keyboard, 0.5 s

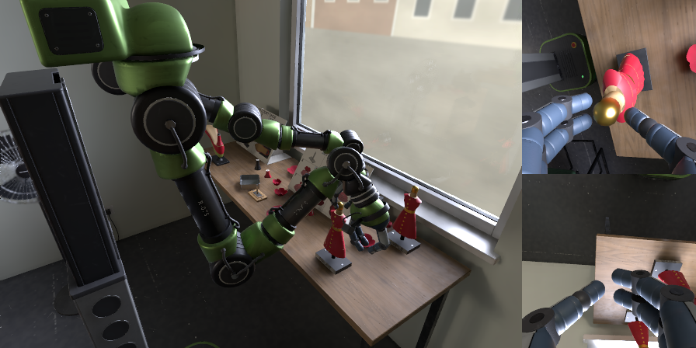R 255 550 601, 13 98 11, -66 0 75, 7, tips 0 -13 145, 12 11 146, -12 11 147. L 278 659 940, -30 95 -7, 93 30 20, 32, tips 0 24 145, 12 -25 147, -12 -24 147. Base. Camera 1737, -1 49 87, 100 2 0

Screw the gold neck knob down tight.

L> a1 f1 w1 q29
